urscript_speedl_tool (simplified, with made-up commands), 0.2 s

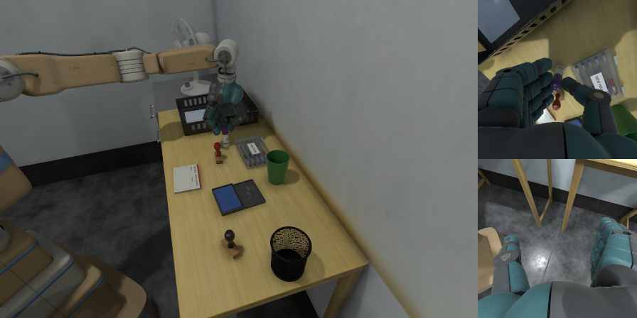R -381 631 -159, 64 66 39, 54 -3 -84, 156, tips 0 -96 181, 43 93 184, 14 93 184, -14 93 184, -43 93 184. L -73 514 852, -9 100 2, 97 10 -22, 16, tips 0 22 180, 43 -20 183, 14 -20 183, -14 -20 183, -43 -20 183. Camera 614, -3 63 78, 100 4 0

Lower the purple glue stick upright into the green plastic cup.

right: speedl(in_tool([0.000, 0.001, 0.002, 0.00, 0.00, 0.00]), a=5)
right: rq_move(0)
right: set_thumb([0.000, 0.000, 0.000])
right: set_index([0.000, 0.000, 0.000])
right: set_middle([0.000, 0.000, 0.000])
right: set_ring([0.000, 0.000, 0.000])
right: set_little([0.000, 0.000, 0.000])
left: speedl(in_tool([-0.001, -0.010, -0.075, 0.00, 0.00, 0.00]), a=5)
left: rq_move(252)
left: set_thumb([0.000, 0.000, 0.000])
left: set_index([0.000, 0.000, 0.000])
left: set_middle([0.000, 0.000, 0.000])
left: set_ring([0.000, 0.000, 0.000])
left: set_little([0.000, 0.000, 0.000])
